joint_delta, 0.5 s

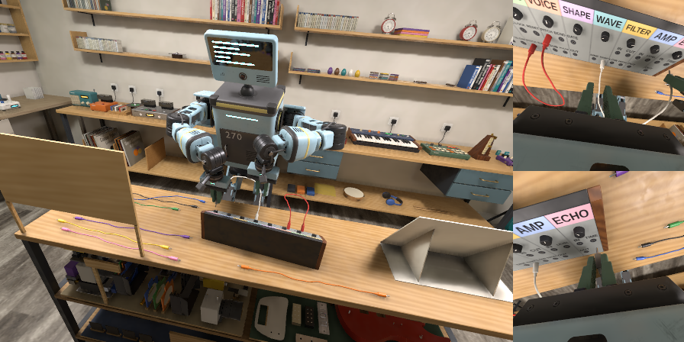R joints 108 -1 -98 61 103 -89 -120, 509 32 138, -16 -1 -99, 1 -100 1, 11. L joints 118 40 -99 92 106 -93 -128, 486 214 209, -16 -2 -99, 0 -100 2, 19. Torso joints 476. Base. Camera 1256 368 719, -86 -20 -47, -27 96 8

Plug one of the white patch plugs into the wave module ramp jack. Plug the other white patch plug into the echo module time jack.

R479477489442492518464489 L501500500501500500501500 B500500500
